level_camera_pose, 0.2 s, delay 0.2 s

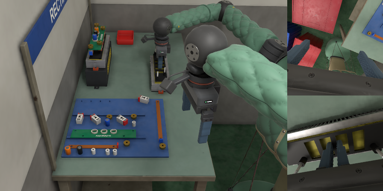R 96 808 1307, 0 100 0, -1 0 100, 10. L 134 508 560, 0 100 0, -21 0 98, 110. Base. Camera 876, 1 61 79, 100 -2 0
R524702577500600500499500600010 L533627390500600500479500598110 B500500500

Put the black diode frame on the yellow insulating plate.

R524704577499600500499500600020
